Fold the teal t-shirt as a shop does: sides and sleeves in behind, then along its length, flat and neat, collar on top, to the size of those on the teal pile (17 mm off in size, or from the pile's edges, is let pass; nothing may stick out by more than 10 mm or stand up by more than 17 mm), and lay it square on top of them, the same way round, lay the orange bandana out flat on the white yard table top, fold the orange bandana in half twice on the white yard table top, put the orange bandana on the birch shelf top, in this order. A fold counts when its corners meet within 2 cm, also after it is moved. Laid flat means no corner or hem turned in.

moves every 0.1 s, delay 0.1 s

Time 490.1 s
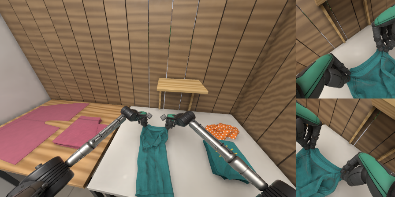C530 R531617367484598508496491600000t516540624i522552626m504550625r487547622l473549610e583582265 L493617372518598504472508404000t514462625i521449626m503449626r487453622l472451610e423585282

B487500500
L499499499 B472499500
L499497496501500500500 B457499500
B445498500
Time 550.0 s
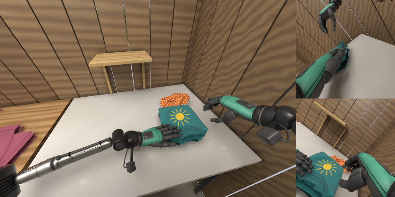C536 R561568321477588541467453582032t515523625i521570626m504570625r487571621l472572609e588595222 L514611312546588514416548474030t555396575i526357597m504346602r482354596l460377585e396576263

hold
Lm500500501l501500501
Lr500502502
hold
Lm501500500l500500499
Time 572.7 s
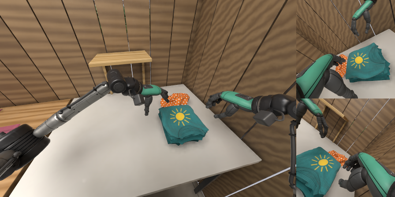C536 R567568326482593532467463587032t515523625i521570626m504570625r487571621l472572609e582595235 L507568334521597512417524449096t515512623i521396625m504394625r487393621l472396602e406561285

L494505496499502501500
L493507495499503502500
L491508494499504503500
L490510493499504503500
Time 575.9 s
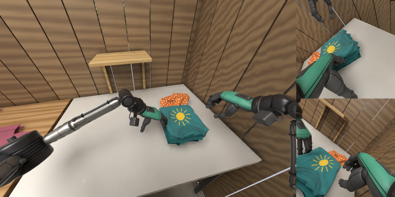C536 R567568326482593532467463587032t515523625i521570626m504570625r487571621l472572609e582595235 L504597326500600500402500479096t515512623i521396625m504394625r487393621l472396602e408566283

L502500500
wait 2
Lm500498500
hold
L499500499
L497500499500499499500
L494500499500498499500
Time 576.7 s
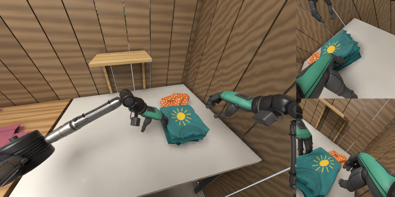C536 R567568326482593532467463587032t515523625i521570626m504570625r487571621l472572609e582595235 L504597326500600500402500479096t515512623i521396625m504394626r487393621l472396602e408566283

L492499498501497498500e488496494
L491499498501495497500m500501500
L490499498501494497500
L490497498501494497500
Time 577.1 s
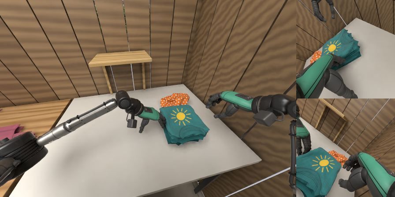C536 R567568326482593532467463587032t515523625i521570626m504570625r487571621l472572609e582595235 L501596325503600501403503475096t515512623i521396625m504393625r487393621l472396602e404565281

L492493498502494497500
L493487500502494496500
L494481502502494496500
L495476503501494496500
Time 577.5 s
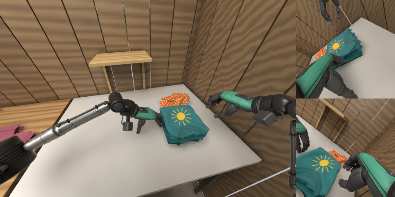C536 R567568326482593532467463587032t515523625i521570626m504570625r487571621l472572609e582595235 L498594325507600504406508467096t515512623i521396625m504394625r487393621l472396602e399564277

L496474504501494497500
L499474505501494497500
L502476507502494496500
L505478509502494496500
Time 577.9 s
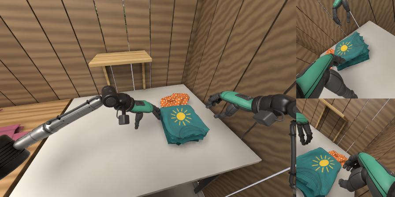C536 R567568326482593532467463587032t515523625i521570626m504570625r487571621l472572609e582595235 L497584326512599506410514459096t515512623i521396625m504394625r487393621l472396602e397562277

L508479511502494496500
L512479512501494497500
L515480513501494497500
L515482513502494497500
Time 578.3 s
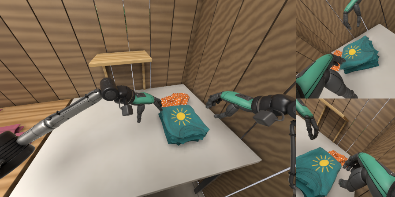C536 R567568326482593532467463587032t515523625i521570626m504570625r487571621l472572609e582595235 L500575331517598510414519452096t515512623i521396625m504394625r487393621l472396602e400561280

L514485512502495497500
L511488509501497498500
L508491507501498498500
L505495504
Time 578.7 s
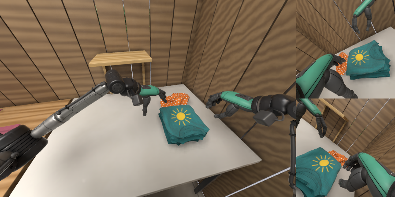C536 R567568326482593532467463587032t515523625i521570626m504570625r487571621l472572609e582595235 L506569336519597513418523447096t515512623i521396625m504394625r487393621l472396602e405561284

L502498502500499500500
hold
hold
hold
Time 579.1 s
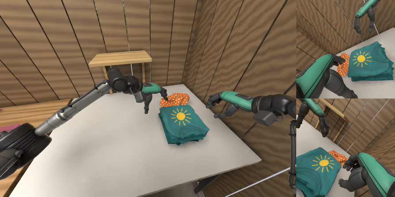C536 R567568326482593532467463587032t515523625i521570626m504570625r487571621l472572609e582595235 L507568337520597513419524446096t515512623i521396625m504394625r487393621l472396602e407561286

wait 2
L502500503501499499500t500491502i500505501m500504500r500505500l500503502
L504500507501498499500t500486502i500510501m500510500r500510500l500507504
L506500511501497498500t500485501i500510500m500512500r500512500l501509504
L508500515502497498500t500489500i500507499m500512500r500512500l501509504
L510501519503496498500t500491499i500508499m500512500r500512500l500508503
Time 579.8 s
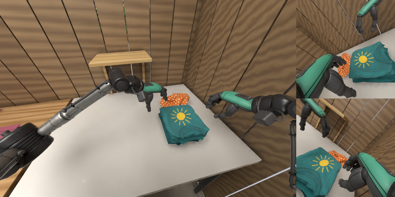C536 R567568326482593532467463587032t515523625i521570626m504570625r487571621l472572609e582595235 L508568339521597514421525444080t515499625i521406626m504403625r487403622l472402606e408561286

L511501522503495497500t500489500i500511500m500512500r500512500l500509502
L510502523503494497500t500489500i500511500m500512500r500512500l500509501
L509503524503494497500t500496500i500510500m500505500r500505500l500507500
L508503524503494497500t500498500i500505500m500505500r500505500l500506500
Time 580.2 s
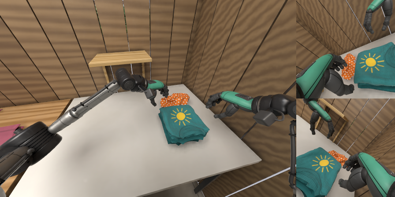C536 R567568326482593532467463587032t515523625i521570626m504570625r487571621l472572609e582595235 L512568348523595519426530440054t515487625i521418626m504418625r487418622l473414609e413563288

L507504523503494496500t500502500i500501500m500501500l500505500
L506505523504495496500t500493499i500503499m500503499
L505507523504495497500t500499500i500501500m500502500
L504509524503494497500t500495500i500503500m500502500
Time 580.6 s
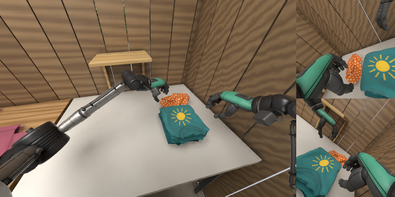C536 R567568326482593532467463587032t515523625i521570626m504570625r487571621l472572609e582595235 L515570358526593525432536436047t515485624i521423625m504422625r487423622l472421609e418564290

L504510523503494497500t500501500i500500501e508503502
L503510521503495497500
L502508518503496497500i500499500
L501507513502497498500
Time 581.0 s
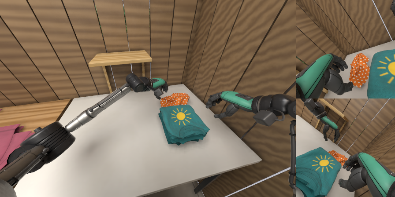C536 R567568326482593532467463587032t515523625i521570626m504570625r487571621l472572609e582595235 L517573368528591531439541433043t515482624i521424626m504424625r487423622l472421609e422565291

L501505509501497499500
hold
hold
hold
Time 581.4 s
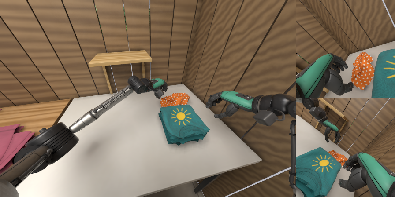C536 R567568326482593533467463587032t515523625i521570626m504570625r487571621l472572609e582595235 L517576372528590533442543431044t515483624i521424626m504424625r487423622l472421609e424567291

L497498497
L494496493
L490494487500499500500
L486493483499499501500
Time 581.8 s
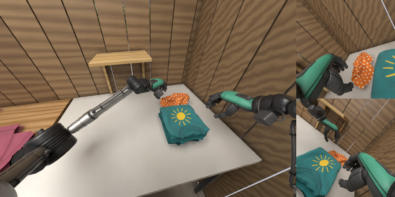C536 R567568326482593532467463587032t515523625i521570626m504570625r487571621l472572609e582595235 L516575370528590533442543431044t515483624i521424626m504424625r487423622l472421609e423567290

L483491478499498501500
L481489475498498501500
L479491472498498501500
L478491471498498501500
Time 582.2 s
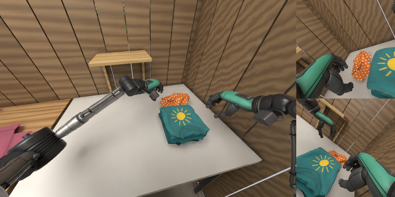C536 R567568326482593532467463587032t515523625i521570626m504570625r487571621l472572609e582595235 L509571361526591533444542429044t515483624i521424626m504424625r487423622l472421609e415567287

L478494470498498501500
L479495471498498501500
L479497471498498502500
L478497471498498502500
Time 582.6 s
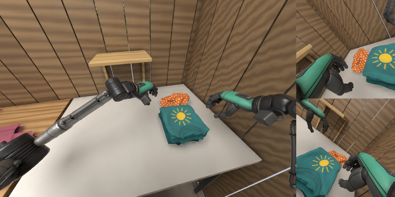C536 R567568326482593532467463587032t515523625i521570626m504570625r487571621l472572609e582595235 L500569349524592532445540426044t515483624i521424626m504424625r487423622l472421609e405567281

L478498470498498501500e474490482
L478499470498498501500e473488481
L478498470498498501500
L479498472498498502500
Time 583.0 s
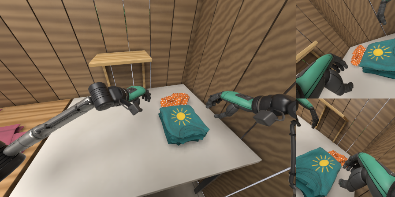C536 R567568326482593533467463587032t515523625i521570626m504570625r487571621l472572609e582595235 L491569337522593531447538424044t515483624i521424626m504424625r487423622l472421609e395563274

L482499475498498502500
L485500479498499501500
L488500484498499501500
L492500488
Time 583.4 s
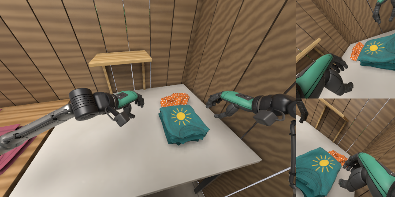C536 R567568326482593532467463587032t515523625i521570626m504570625r487571621l472572609e582595235 L484568327519594529448535422044t515483624i521424626m504424625r487423622l472421609e386558266

L496499493
hold
hold
hold
R500496500 L500497500
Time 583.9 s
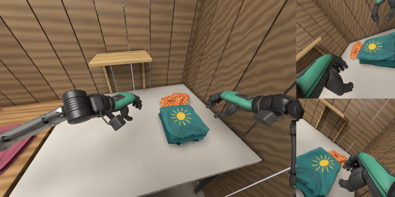C536 R567568326482593532467463587032t515523625i521570626m504570625r487571621l472572609e582595235 L483568325519594528448534421044t515483624i521424626m504424625r487423622l472421609e384555263

R500488499501500500500e500489499 L500488500e503499497
R500479499e501479496 L500479499501500499500e507497494
R500474499e501472494 L500474499e508493492
R500480499e501474493 L499480499e508493493
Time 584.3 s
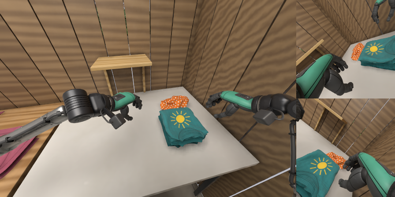C535 R567567328482592534467462587032t515523625i521570626m504570625r487571621l472572609e582597237 L483567327519594529449535422044t515483624i521424626m504424625r487423622l472421609e385560265

R500488500e501480492 L500488501e508496494
R500497501499500500500e501490494 L500497502499500501500e507503496
R500502501e501498498
L500501501
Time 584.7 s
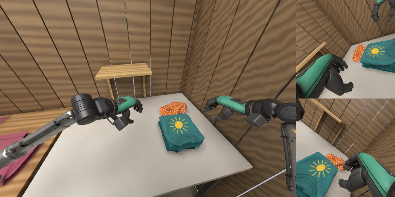C533 R568571331482593533467463587032t515523625i521570626m504570625r487571621l472572609e583596238 L483571331519594529448534421044t515483624i521424626m504424625r487423622l472421609e389566266

hold
hold
hold
L500499499 B500499505
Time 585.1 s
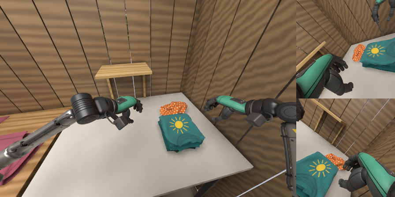C533 R568571331482593533467463587032t515523625i521570626m504570625r487571621l472572609e583596238 L483571330519594528448534421044t515483624i521424626m504424625r487423622l472421609e389567265

B501497516
B502495531
B503493545
B503491557
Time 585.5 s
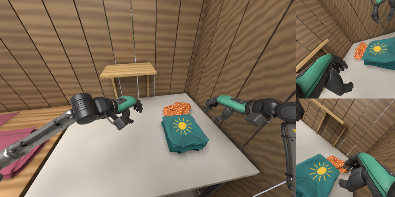C533 R568571331482593533467463587032t515523625i521570626m504570625r487571621l472572609e583596236 L483571330519594528448534421044t515483624i521424626m504424625r487423622l472421609e390567267

B504489567
B504487574
B505487578
B505487579
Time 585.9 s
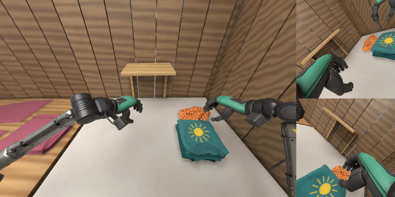C533 R568570331482593533467463587032t515523625i521570626m504570625r487571621l472572609e583596235 L483571330519594528448534421044t515483624i521424626m504424625r487423622l472421609e390567268

B505488577
B504488571
B504490563
B503491552
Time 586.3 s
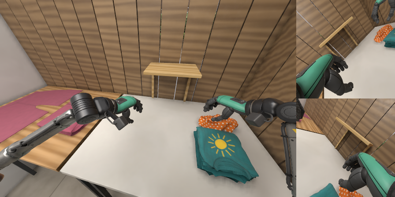C534 R568571331482593532467463587032t515523625i521570626m504570625r487571621l472572609e583596236 L483571330519594528448534421044t515483624i521424626m504424625r487423622l472421609e390567268

B502494539
B501496523
hold
hold
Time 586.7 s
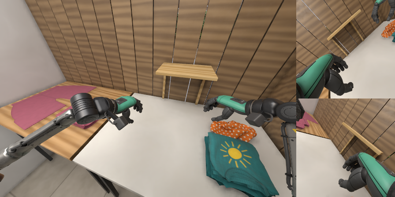C533 R568571331482593533467463587032t515523625i521570626m504570625r487571621l472572609e583596238 L483571330519594528448534421044t515483624i521424626m504424625r487423622l472421609e389567266

hold
hold
R503499499501501500500
R506499499502502500500
R510499498504503500500
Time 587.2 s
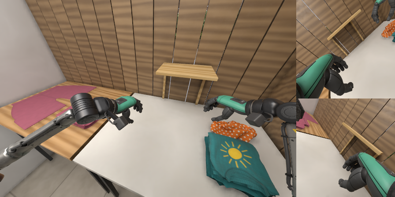C533 R568570331482593533468463587032t515523625i521570626m504570625r487571621l472572609e583596238 L483571330519594528448534421044t515483624i521424626m504424625r487423622l472421609e389567265

R513499498506504500500
R517499497507505500500
R520498497508506501500
R522499497509507501500
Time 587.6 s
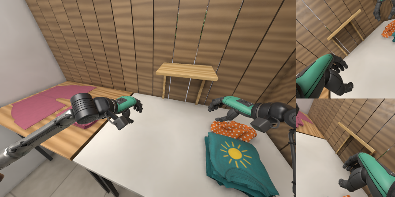C533 R573570331484590541472456586032t515523625i521570626m504570625r487571621l472572609e582597233 L483571330519594528448534421044t515483624i521424626m504424625r487423622l472421609e389567265

R523499497510507501500
R524499498510507500500
R524499498510507500500
R523501499510507500500
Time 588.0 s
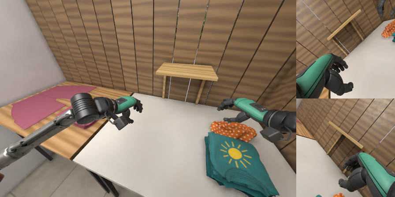C533 R582569330487583554481445581032t515523625i521570626m504570625r487571621l472572609e579600227 L483571330519594528448534421044t515483624i521424626m504424625r487423622l472421609e389567265

R523501499510507501500
R524501500510508501500
R524501500510508500500
R523502501510508500500e495502486
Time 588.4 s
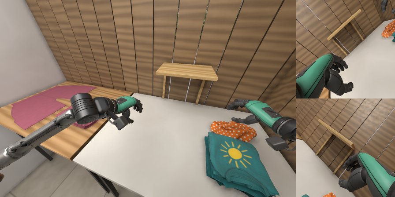C533 R592569330492575566489434574032t515523625i521570626m504570625r487571621l472572609e574602222 L483571330519594528448534421044t515483624i521424626m504424625r487423622l472421609e389567265

R523502501510507500500e502500482
R524502501511507500500e501500485
R524503502511508501500e496502491
R522504503510508501500e499501492
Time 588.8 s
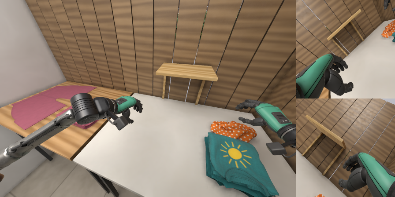C533 R602569331499564576496424564032t515523625i521570626m504570625r487571621l472572609e573603217 L483571330519594528448534421044t515483624i521424626m504424625r487423622l472421609e389567265

R520503503508507500500e505498490
R518502502507505500500e506498492
R515502502507504500500e501499497
R511502502505504500500e499501499
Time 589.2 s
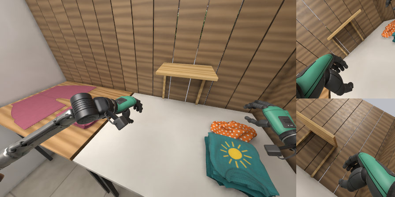C533 R611570333506555583503416555032t515523625i521570626m504570625r487571621l472572609e574603213 L483571330519594528448534421044t515483624i521424626m504424625r487423622l472421609e389567265

R507501502503503500500e498500500
R504501501
R502500500501501500500
hold
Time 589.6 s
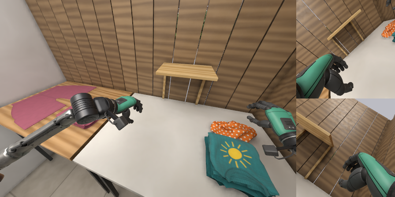C533 R614571333509550586505414550032t515523625i521570626m504570625r487571621l472572609e574603213 L483571330519594528448534421044t515483624i521424626m504424625r487423622l472421609e389567265

hold
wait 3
R499499500
hold
hold
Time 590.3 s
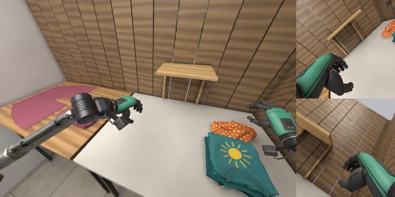C533 R614571333510550586505413550032t515523625i521570626m504570625r487571621l472572609e573603213 L483571330519594528448534421044t515483624i521424626m504424625r487423622l472421609e389567265

hold
R500499500
R499497500501499500500
R498494501503498499500
R497491502504498498500
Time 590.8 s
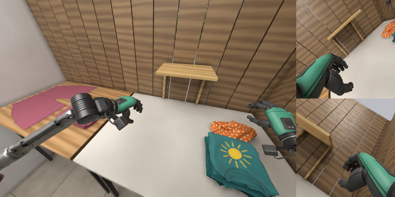C533 R614570334509549587505413549032t515523625i521570626m504570625r487571621l472572609e574603213 L483571330519594528448534421044t515483624i521424626m504424625r487423622l472421609e389567265

R496487503506498498500
R495482503508498498500
R496480503510498497500e511497499
R496477503511498497500e514496498
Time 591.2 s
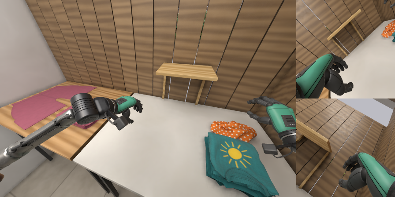C533 R612564335508541591501409541032t515523625i521570626m504570625r487571621l472572609e575602214 L483571330519594528448534421044t515483624i521424626m504424625r487423622l472421609e389567265

R498476502511498498500e514495499
R499475502511499499500e513495501
R502476502511501500500e514494500
R505477502511503501500e515494500
